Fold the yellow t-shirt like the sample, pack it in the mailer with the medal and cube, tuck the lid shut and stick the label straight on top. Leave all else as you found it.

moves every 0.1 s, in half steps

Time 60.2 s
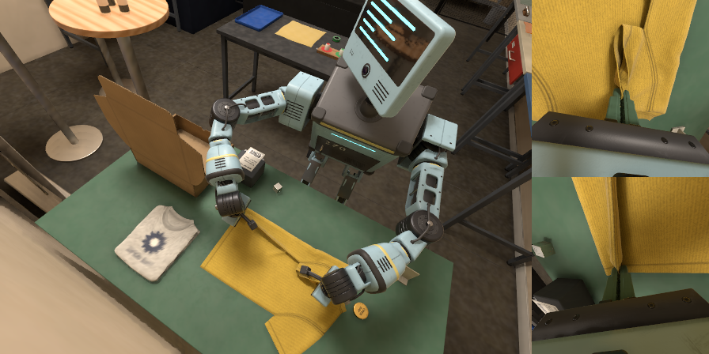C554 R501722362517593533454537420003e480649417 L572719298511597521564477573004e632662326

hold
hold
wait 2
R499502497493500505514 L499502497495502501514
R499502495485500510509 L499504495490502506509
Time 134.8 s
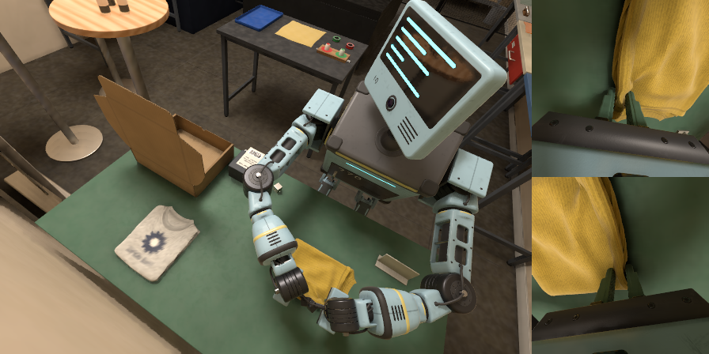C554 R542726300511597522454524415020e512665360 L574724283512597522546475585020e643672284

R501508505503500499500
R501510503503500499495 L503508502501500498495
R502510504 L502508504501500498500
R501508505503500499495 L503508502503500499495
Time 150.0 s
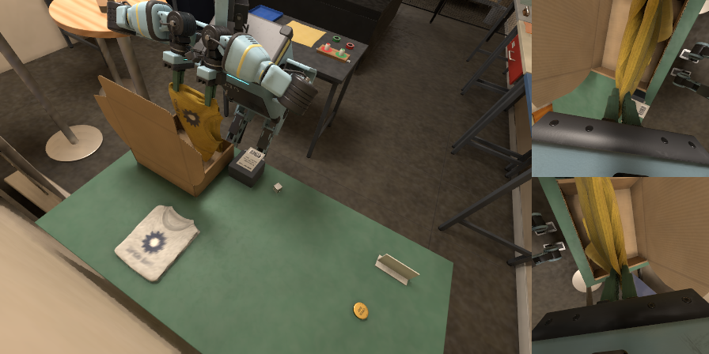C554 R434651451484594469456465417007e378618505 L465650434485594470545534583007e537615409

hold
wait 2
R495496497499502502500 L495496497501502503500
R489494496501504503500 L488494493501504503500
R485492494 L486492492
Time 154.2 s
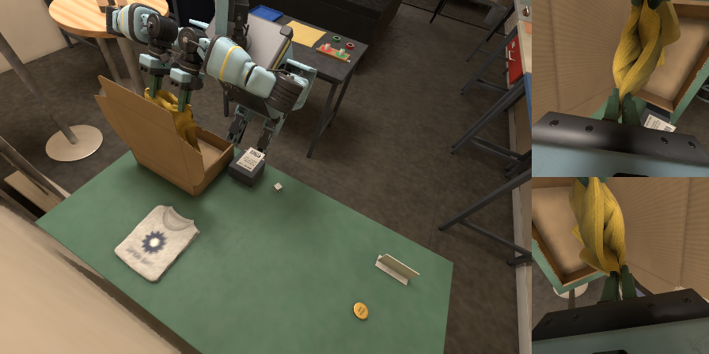C554 R418648435477589460457454422007e375622506 L445647420477589460545546577007e526616411

hold
hold
hold
hold
hold
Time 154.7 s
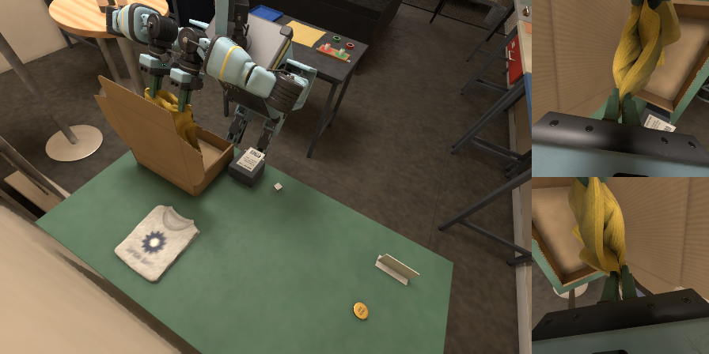C554 R418648435477589460457454422007e375622506 L445647420477589460545546577007e526616411

B500500499
R499500497 L498500499 B499501497
R499500495500498500500 L499500497500498500500 B498502496
R498500496 L499500497 B498504496
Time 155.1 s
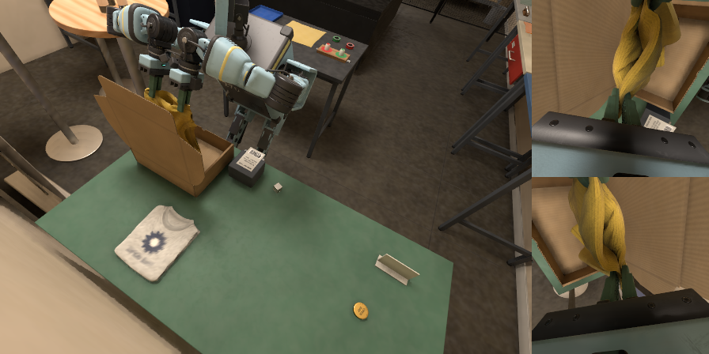C554 R417649435477589461457454422007e376622506 L445647420477589460545546577007e526616411

R498498496500498500500 L499498497500498500500 B498505495
R497498494500498500500 L498500496 B497505494
R496500491500496500500 L497500494500498500500 B496506493
R494500490 L497500494500496500500 B496507492
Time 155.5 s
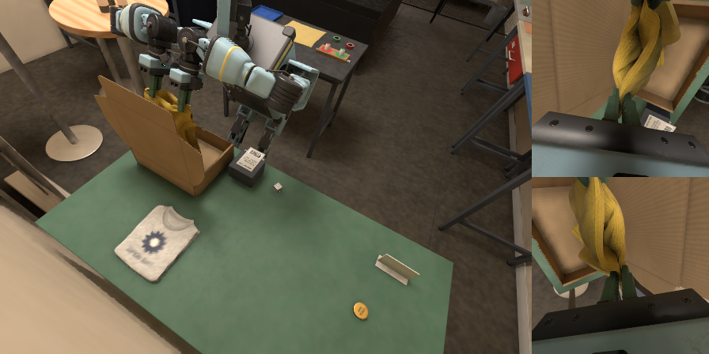C554 R417649435477589461457454422007e378623508 L445647420477589460545546577007e526616411

R494500490499496502500 L497500494500496500500 B496508490
R495500488499496502500 L497500494499496502500 B496508489
R494500487500496500500 L496500491499496502500 B495509489
R495500485500494500500 L496500491500494500500 B495510489
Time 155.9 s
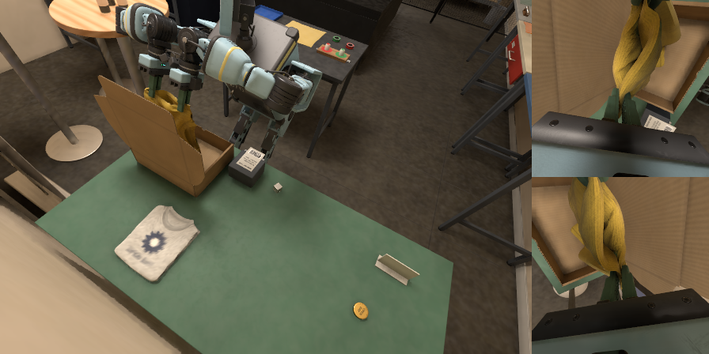C554 R417649435476589461457454422007e381623511 L445647420477589460545546577007e526616410

R495500485500494500500 L496500491500494500500 B494511487
R493498484498496499500 L495498488500494500500 B494511486
R491498483498494499500 L495498488500494500500 B493512486
R490500485500494500500 L494498490499494502500 B493512485
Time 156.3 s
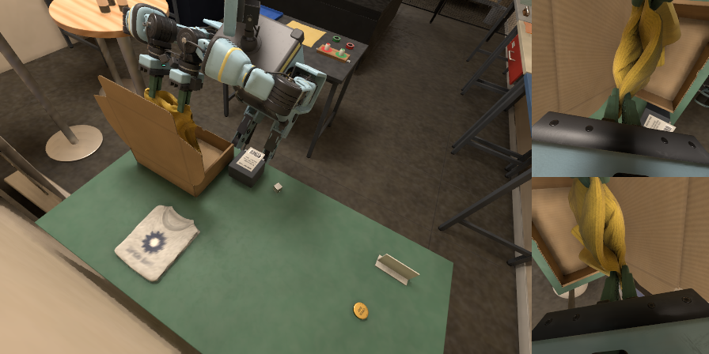C554 R418649434477589460457454422007e386624515 L445647419477589460544546577007e525616410

R490500485500494500500 L493500491499494502500 B493513484
R490498485499494502500 L493498491498494499500 B493513483
R489498484499494502500 L494498490498494499500 B492514483
R490500482500494500500 L494500490500494500500 B492514483
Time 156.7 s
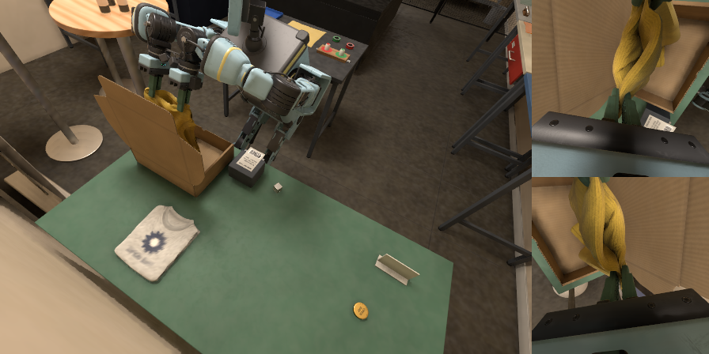C554 R417648435477589460457454422007e393625519 L444647420477589460545546577007e525616409

R492500479500494500500 L495500485500494500500 B492515483
R493500477500492500500 L494500483500494500500 B493515483
R492500479499492502500 L495500485499492502500 B493515483
R489498480499494502500 L494500487499492502500 B492515482
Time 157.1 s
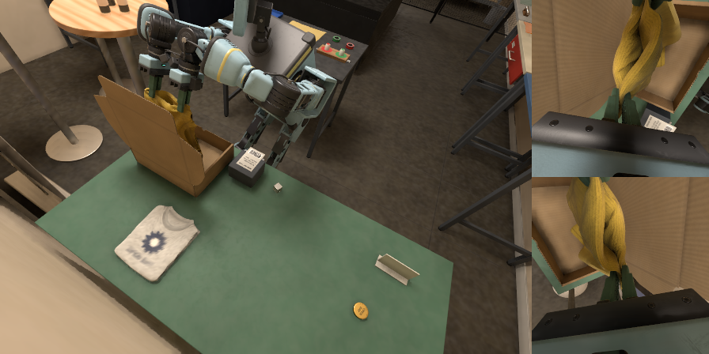C554 R417649434477589461457454422007e400626522 L445647419477589460545546577007e524617408

R489500480500494500500 L494500487500494500500 B492515482
R492498479498492499500 L495500485500492500500 B492515482
R490500478498492499500 L493500484500492500500 B492515482
R490500478500492500500e506496490 L492500486499494502500 B492515482
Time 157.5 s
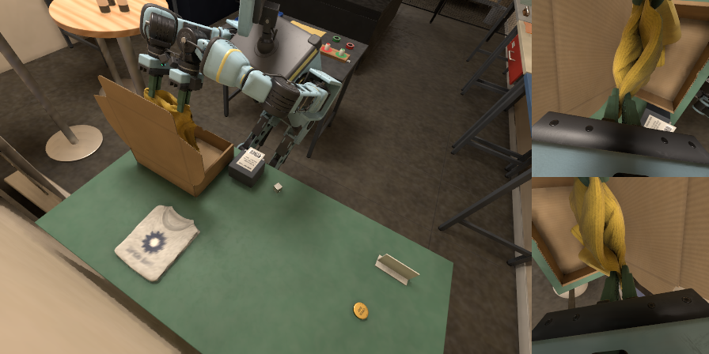C554 R417649434477589460457454422007e408627525 L444647419477589460545546577007e524617407

R492500479500494500500 L494500487499494502500 B492515482
R492498479499494502500 L496500486500492500500 B492515482
R491500481499492502500 L495500485498492499500 B492514483
R491500481500492500500 L494500487498494499500 B492514483
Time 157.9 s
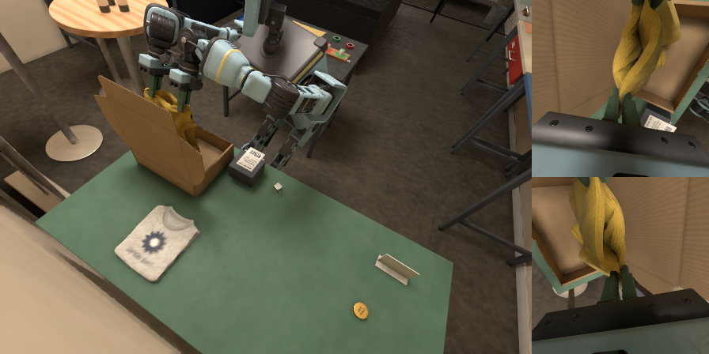C554 R417648434477589460457454422007e416627527 L445647419477589460545546577007e523617407

R490500482500494500500 L494500487500494500500 B492514483
R491500481500494500500 L494500487499494502500 B493513484
R493500480500494500500 L495498485499494502500e500494504 B493513485
R491500483500494500500 L493498489500494500500 B493512485
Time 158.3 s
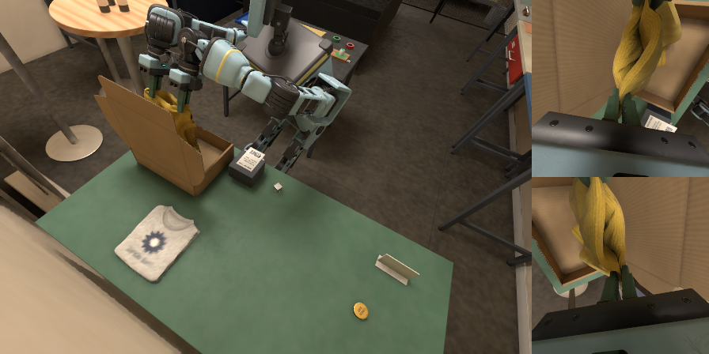C554 R417649434477589461457455422007e424628527 L444647419477589460545546577007e524617406

R490498485499494502500 L496500491500494500500 B494512485
R493498484 L496500491500494500500 B494511486
R493500484500496500500 L495500488500496500500 B494511488
R494500487500496500500 L494500490500496500500 B495510489
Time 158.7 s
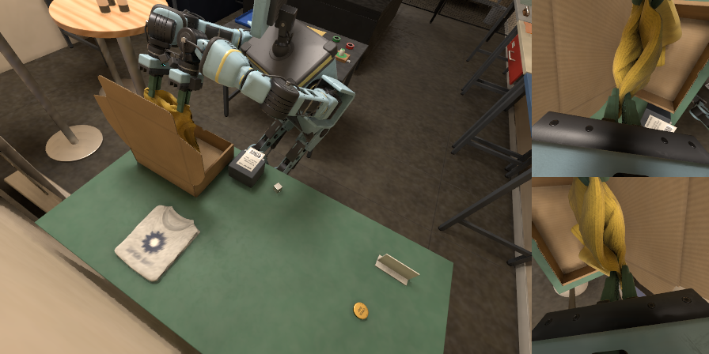C554 R417649434476589461456454422007e431628528 L444647419477589460545546577007e523617406

R495500488498496499500 L496500491499496502500 B495509489
R494500487498496499500 L497500494499496502500 B495508490
R494500490500496500500 L497500494500496500500 B496508491
R496500491500496500500 L497500494 B497507492
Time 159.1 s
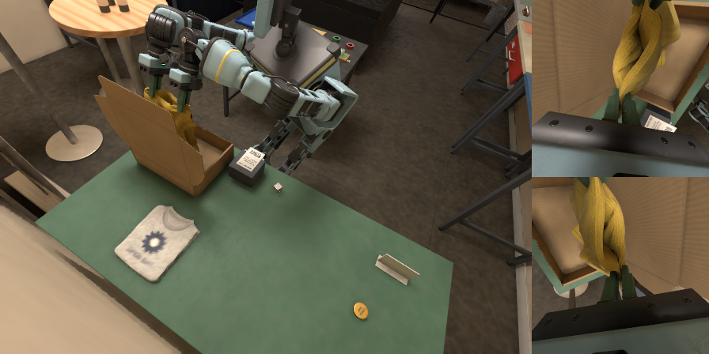C554 R417648434477589460456454423007e436628527 L445647419477589460545546577007e523617405

R496500491 L497500494500498500500 B497506492
R495500493499498502500 L498500496 B497505494
R496500495499498502500 L499498497498498499500 B497504495
R498500496500498500500 B498503496
